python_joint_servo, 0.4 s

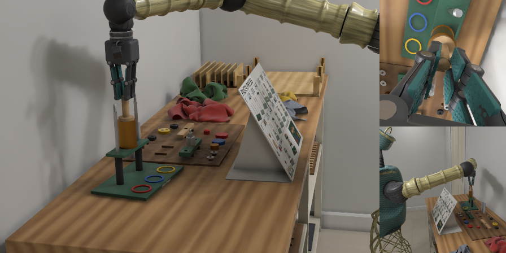R joints 108 30 73 72 -73 -88 -16, 910 -179 263, 0 -1 -100, 82 -57 1, 16. Torso joints 675. Base. Camera 1097 1525 643, -20 -94 -27, -97 22 -4
arm.servo_j([1.890, 0.530, 1.281, 1.264, -1.282, -1.541, -0.275])
arm.gripper.move(0.016)
torso.move(0.675)
base.move(0.000, 0.000, 0.000)

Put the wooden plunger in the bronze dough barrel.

arm.servo_j([1.846, 0.538, 1.273, 1.286, -1.312, -1.495, -0.262])
arm.gripper.move(0.009)
